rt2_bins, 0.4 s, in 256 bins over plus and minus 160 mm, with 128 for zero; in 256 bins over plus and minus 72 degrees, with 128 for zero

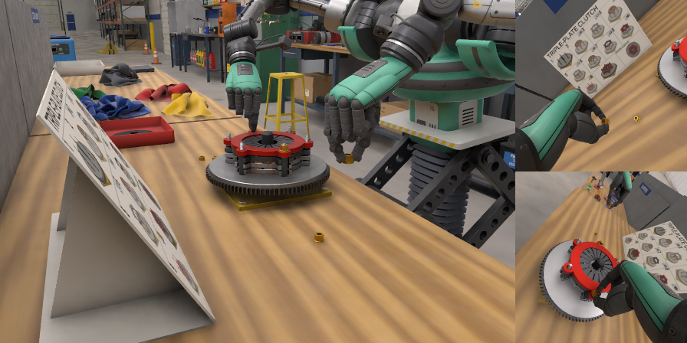R 449 -83 121, -1 0 -100, 28 96 0, 1, tips 15 35 124, 16 58 126, 7 44 64, -10 41 57, -21 40 52. L 452 306 161, 0 -1 -100, -99 11 -1, 1, tips 15 -36 124, 16 -59 125, 7 -45 63, -10 -42 56, -22 -42 51. Base. Camera 797 820 342, -35 -88 -32, -93 37 -1

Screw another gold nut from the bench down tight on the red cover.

0 127 128 128 127 128 75 254 128 128 128 128 128 128 128 128 128 128 128 128 128 128 128 126 118 128 128 129 148 255 128 128 128 128 128 128 128 128 128 128 128 128 128 128 128 128 128 128
